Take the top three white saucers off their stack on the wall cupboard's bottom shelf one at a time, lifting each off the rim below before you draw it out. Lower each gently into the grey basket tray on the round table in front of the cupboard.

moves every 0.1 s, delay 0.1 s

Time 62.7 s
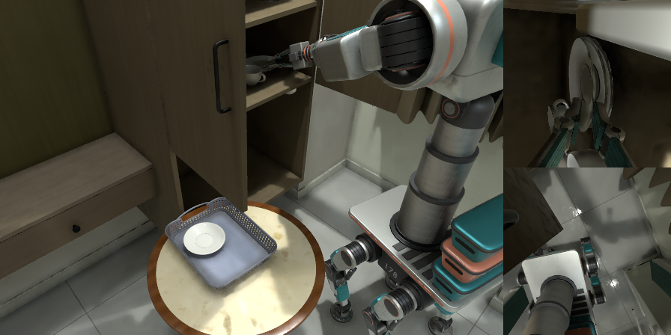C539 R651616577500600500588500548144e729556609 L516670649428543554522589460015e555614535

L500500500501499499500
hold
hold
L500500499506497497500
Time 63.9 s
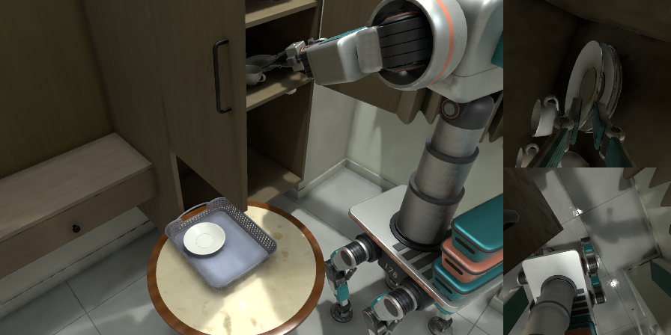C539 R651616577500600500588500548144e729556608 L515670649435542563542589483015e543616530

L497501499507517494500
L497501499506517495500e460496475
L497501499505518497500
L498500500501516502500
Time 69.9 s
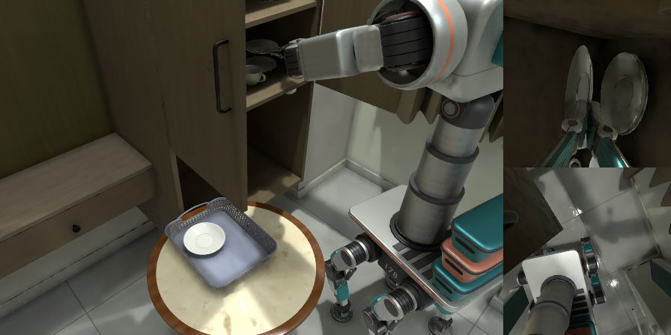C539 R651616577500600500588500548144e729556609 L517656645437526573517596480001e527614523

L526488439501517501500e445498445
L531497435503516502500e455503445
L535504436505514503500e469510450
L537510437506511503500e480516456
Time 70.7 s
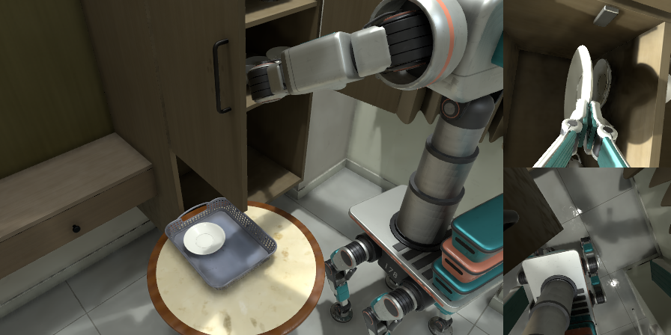C539 R651616577500600500588500548144e729556609 L536655607460521589509598480001e503618493

L534531443502492501500e525546477
L530536443501488501500e534551475
L523539442501484500500e541554472
L516541441500480500500e548555468
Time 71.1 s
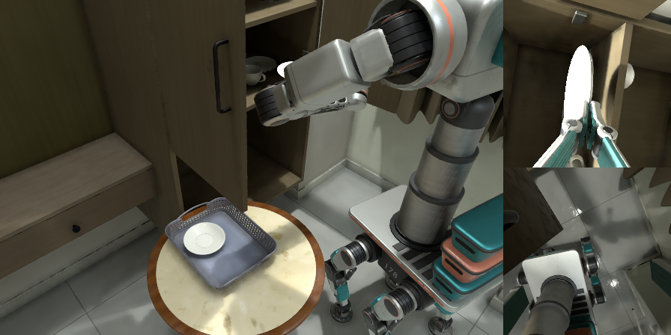C539 R651616577500600500588500548144e729556609 L547664589454520586509598482001e510632485

L506541442499477499500e549550465
L497540444497475498500e547544463
L486539445496475496500
L477538445495476494500
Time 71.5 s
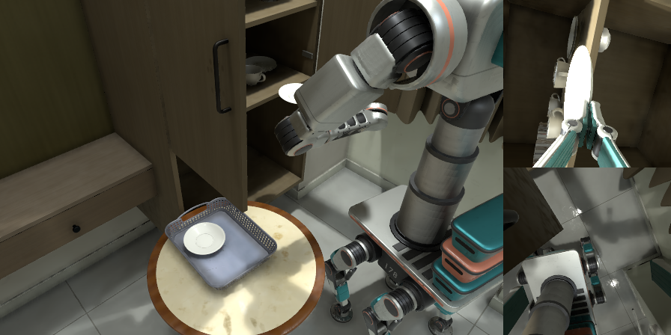C539 R651616577500600500588500548144e729556609 L550677570435522573515598484001e525648474

L467536445495478493500
L461533446495480493500e507507459
L456529447495482493500e497500460
L455525447496484493500e491495461
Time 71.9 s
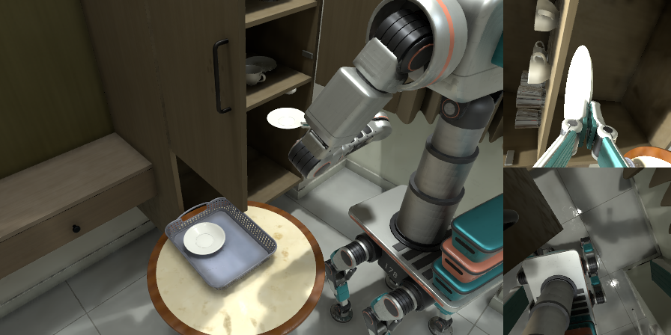C539 R651616577500600500588500548144e729556608 L541689553421531553526595483001e532655461

L454520446497485494500e488492459
L454516444498486495500e486489458
L455511443498486496500e485486457
L456507442499487498500e484483457
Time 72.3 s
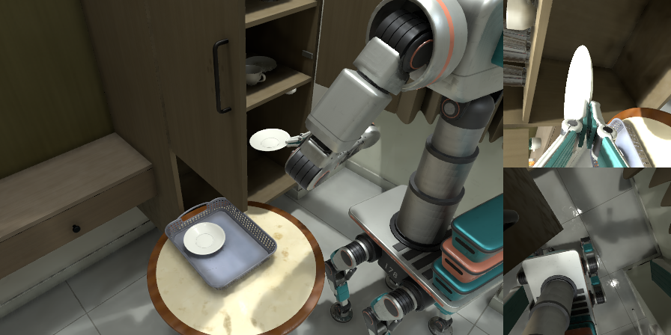C539 R651616577500600500588500548144e729556609 L526697535416540537537592484001e528653447

L456503441499488499500e483479458
L457501440500490501500e481476458
L457499440500491501500e479471459
L457499440500493502500e477467461
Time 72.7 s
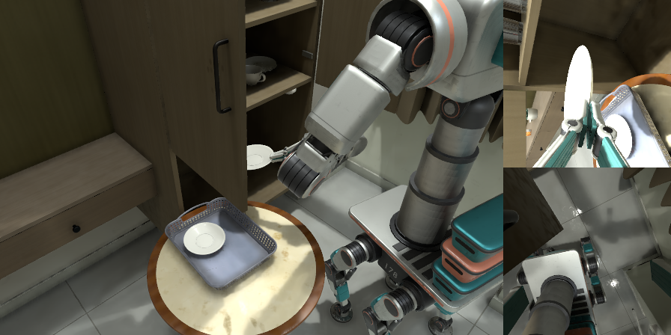C539 R651616577500600500588500548144e729556609 L511698516413543525541590489001e522646433

L457501441501496503500e474461464
L456504442501499505500
L455510445501502506500
L455517448501505507500
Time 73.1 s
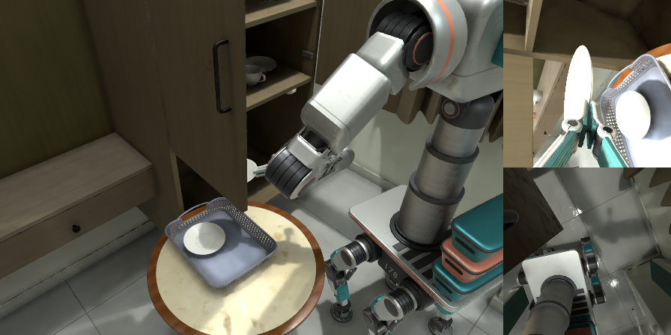C539 R651616577500600500588500548144e729556609 L497699497411541521540591492001e514634421

L457528454501508507500
L459539461501510506500
L465550470501511504500e497499504
L470559478500510501500
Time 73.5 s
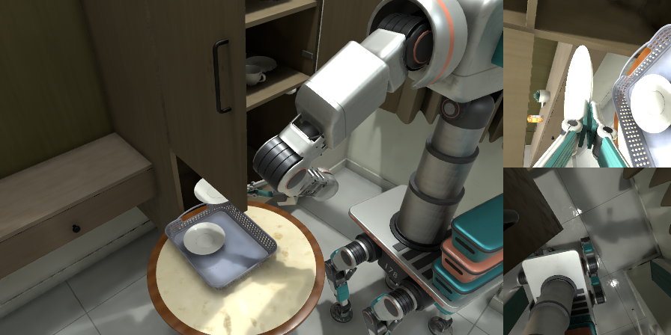C539 R651616577500600500588500548144e729556609 L482707482410533528532594490001e508624416

L477563486499508498500
L482563492498505496500
L487560497497503495500
L490555501497501494500
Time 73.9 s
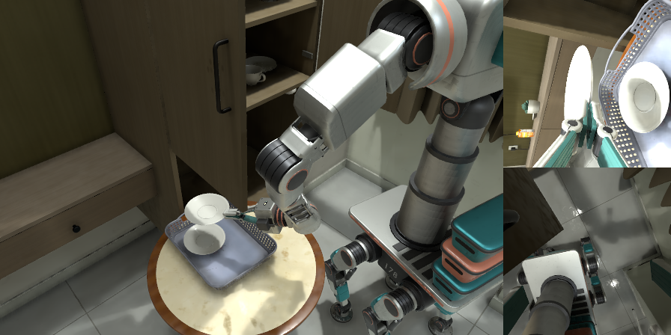C539 R651616577500600500588500548144e729556609 L473726476413533538530594487001e510629420

L492548503497500494500e511521522
L494540502497500494500e508518521
L496528502
L498516501
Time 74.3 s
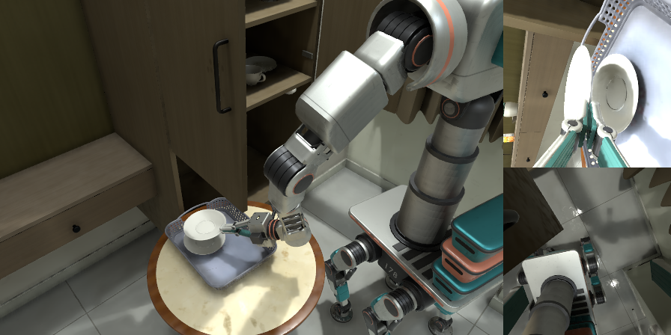C539 R651616577500600500588500548144e729556609 L470743476416540537536592484001e515638427

hold
hold
hold
L500500500500500499500
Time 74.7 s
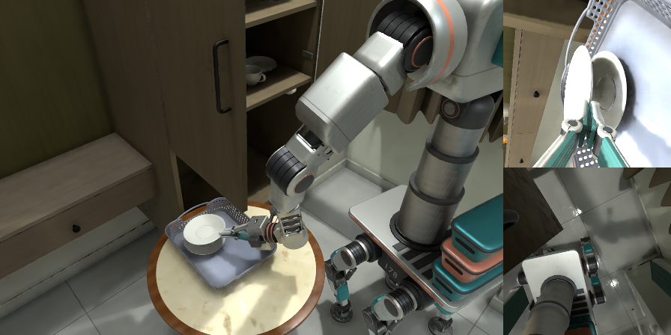C539 R651616577500600500588500548144e729556609 L470748477417542537538591483000e516640429

L500504499499500497500
L500509499498500495500
L500513499497500493500
L500515499497500492500
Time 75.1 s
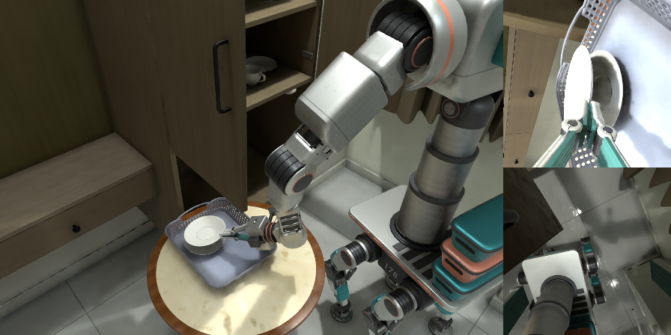C539 R651616577500600500588500548144e729556609 L470749477419546536542589481001e515639429

L500515498497500493500
L501515498497500494500
L501514499497500495500
L502513500498500495500
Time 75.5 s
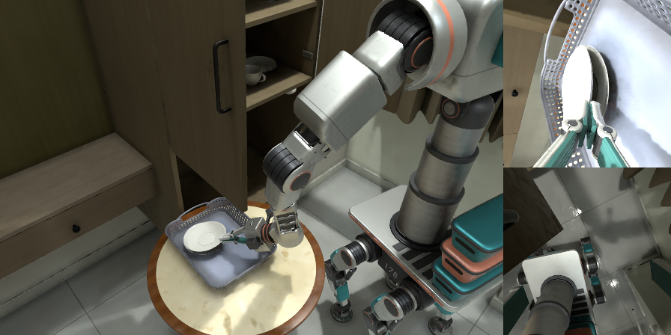C539 R651616577500600500588500548144e729556609 L470754476423553535548585478000e514638430

L502513500498500495500
L503513499498500495500
L503510499
hold
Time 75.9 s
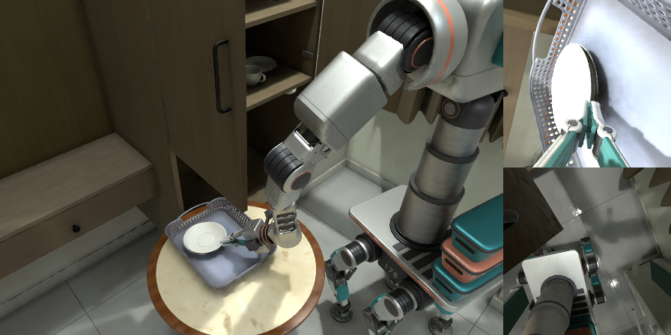C539 R651616577500600500588500548144e729556609 L470758476425557534552582477001e514639432

hold
hold
hold
L501502499499500498510
L501502499499500498509
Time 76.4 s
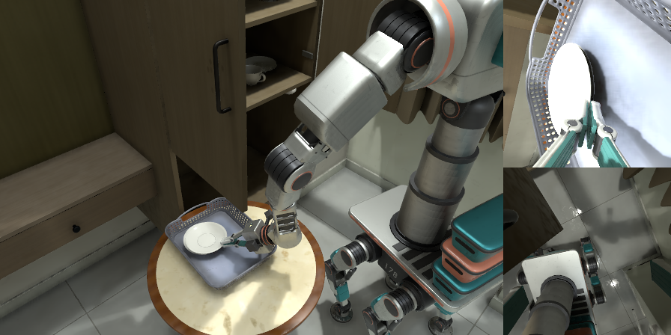C539 R651616577500600500588500548144e729556609 L470759476425557533552582477001e515640432

hold
hold
hold
hold
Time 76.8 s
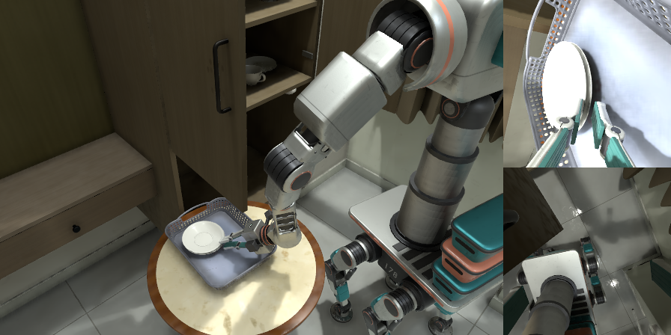C539 R651616577500600500588500548144e729556609 L471759476426558533553581476015e515640432

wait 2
L503498499
L508494497
L513485494
L516474493501500502500
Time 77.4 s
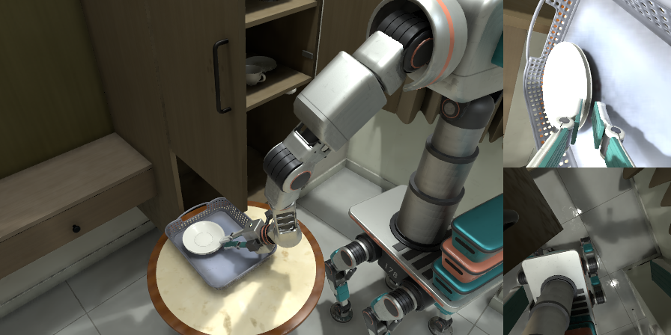C539 R651616577500600500588500548144e729556609 L471759476426559533554581476015e514639431

L516462493502500504500
L515452496503500506500e487476478
L521451504504500508500e492482483
L531457519504500509500
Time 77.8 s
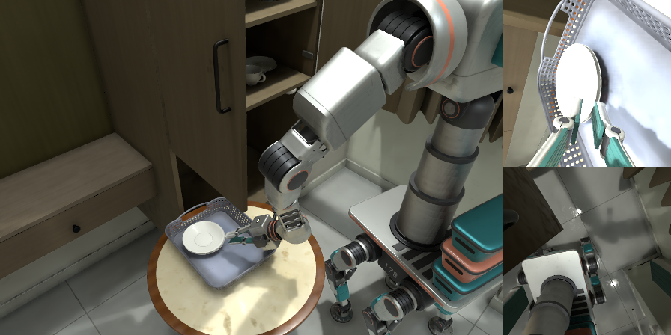C539 R651616577500600500588500548144e729556609 L477748473424556533551583477015e511633425

L542465534504499510500
L548470543503499510500
L549472547502499509500
L547472549502500508500e522527512
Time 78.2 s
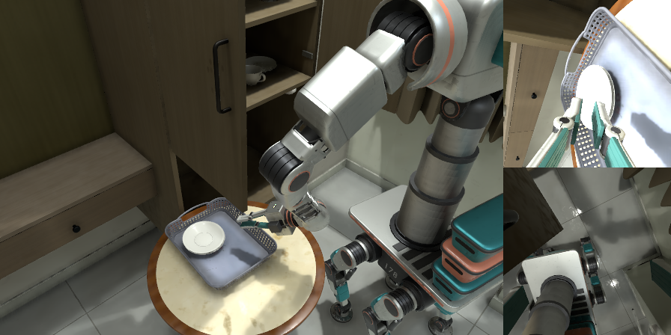C539 R651616577500600500588500548144e729556609 L488736481419548535543588481015e512633423

L544471551501500507500e520525516
L541470552501501506500
L538469554500501505500
L536469555500502503500
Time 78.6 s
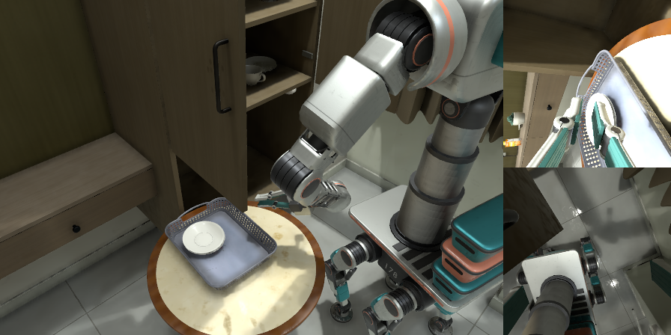C539 R651616577500600500588500548144e729556609 L503726497416541535536591482015e519642427

L533468557499502502500
L530467557499503502500e512517528
L528466558499504501500e510515532
L525465559499505501500e507512534
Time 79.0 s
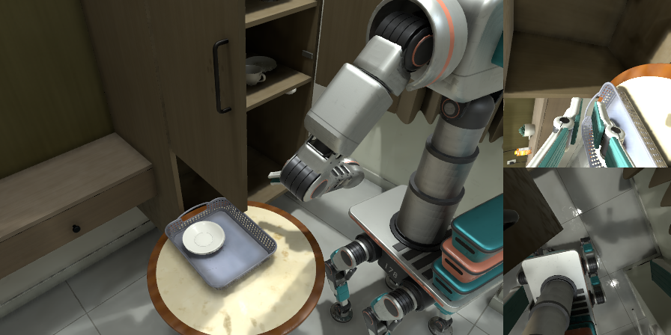C539 R651616577500600500588500548144e729556609 L514716515415539537534592480015e525648434

L523465560499505500500e506510535
L520465560498506499500e504508537
L518464561498507498500e501505538
L515464561498508498500e498502539
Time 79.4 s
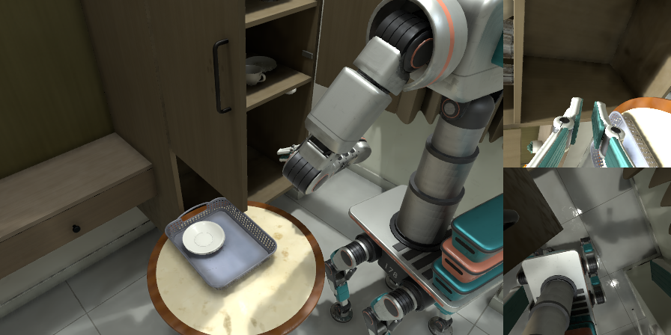C539 R651616577500600500588500548144e729556609 L522705534417539540532592477015e527652445

L512463561498509498500e495498541
L510463561498509497500e492494542
L507462562498510497500
L506462562499511496500
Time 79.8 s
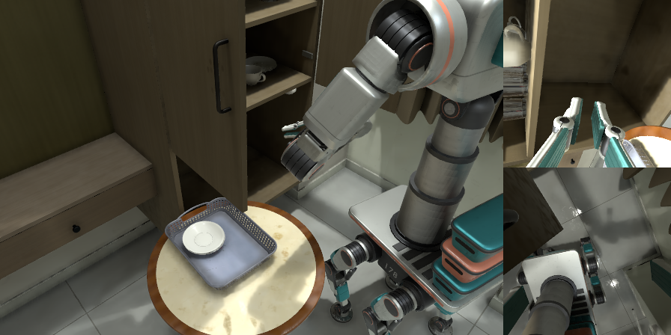C539 R651616577500600500588500548144e729556609 L527693554422542546532590471015e526652458

L504462562499512496500
L502462562499512496500e483481542
L500463563498512496500e482477543
L498464564498513496500e481473543
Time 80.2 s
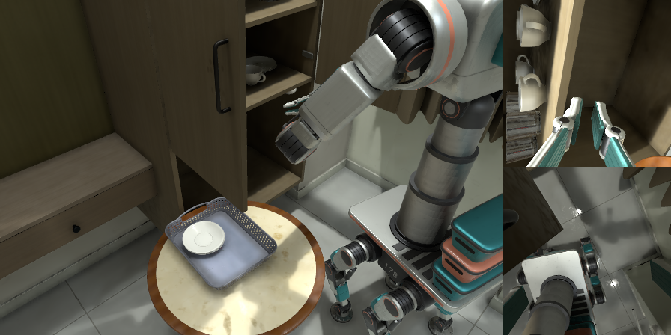C539 R651616577500600500588500548144e729556609 L529681574430546555532588466015e523648472

L497466564498513495500e482470541
L495467564499513495500e482467540
L493469565498513495500
L490472566498513495500
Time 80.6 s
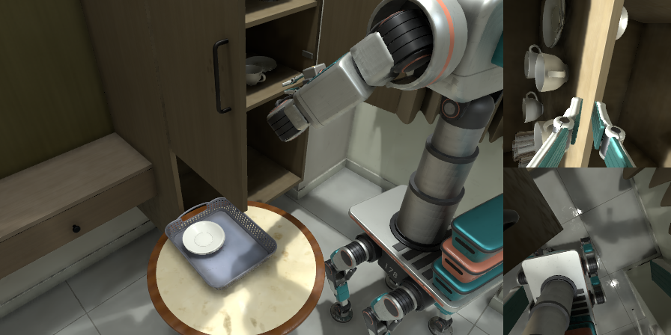C539 R651616577500600500588500548144e729556609 L528669595440551562531586460015e518639486

L487476567498513495500
L484481567499512496500
L480488567499511496500
L476497566499510496500e501467536
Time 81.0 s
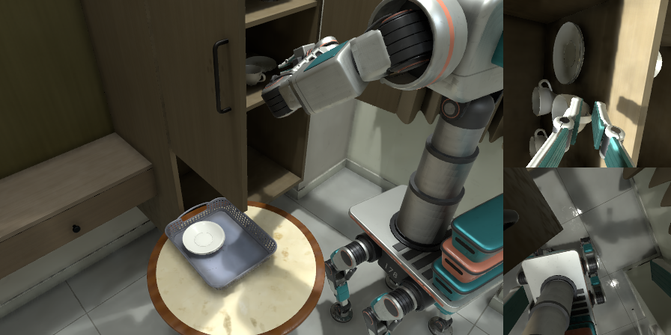C539 R651616577500600500588500548144e729556609 L524661617452555568529584453015e514628499

L473506563499508497500e508471536
L471513557e515476536
L474517548
L478517539
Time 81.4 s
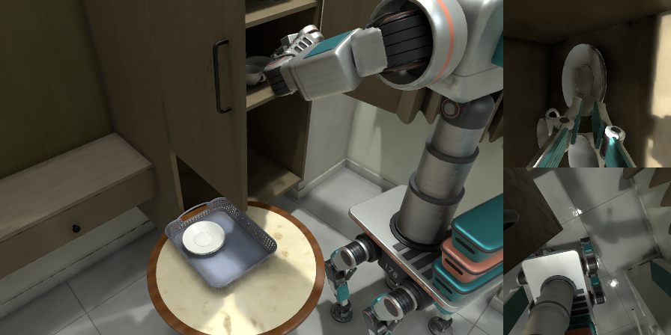C539 R651616577500600500588500548144e729556609 L517661638460557571528582450015e517618511

L484513527
L490509515
hold
hold
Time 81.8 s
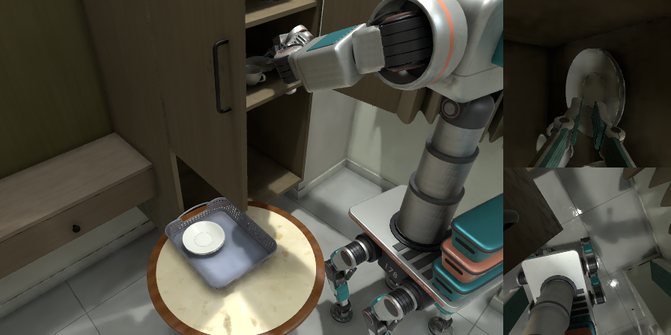C539 R651616577500600500588500548144e729556609 L511665649461557572527582450015e523614520

hold
hold
hold
hold
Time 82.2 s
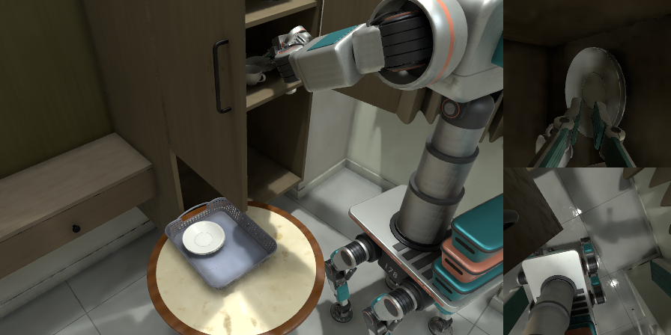C539 R651616577500600500588500548144e729556609 L510666649461557572527582450015e524614520

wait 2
L499507503
L497514506
L496519509
L496519509
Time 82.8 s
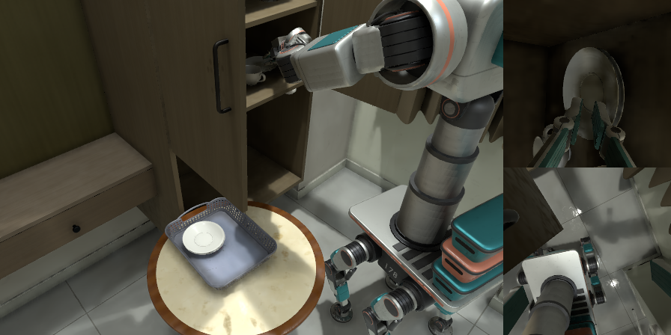C539 R651616577500600500588500548144e729556609 L510669650461557572527582450015e525615521

L498515506
L499511503
L501506499
L502503495
